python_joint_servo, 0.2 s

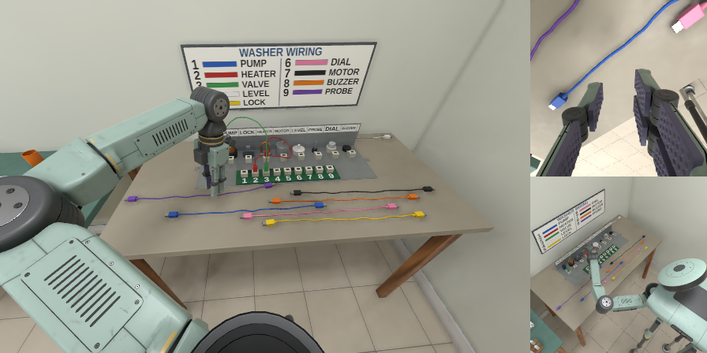R joints -63 106 83 102 74 103 2, 681 115 128, -12 13 -98, -67 -74 -2, 29. Torso joints 601. Base. Head -5 42. Camera 239 -7 554, 74 -6 -67, -9 -100 0
arm.servo_j([-1.091, 1.852, 1.452, 1.774, 1.295, 1.806, 0.029])
arm.gripper.move(0.029)
torso.move(0.601)
base.move(0.000, 0.000, 0.000)
head.move(-0.087, 0.732)

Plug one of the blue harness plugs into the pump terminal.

arm.servo_j([-1.107, 1.901, 1.524, 1.773, 1.352, 1.811, 0.349])
torso.move(0.599)
head.move(-0.089, 0.732)
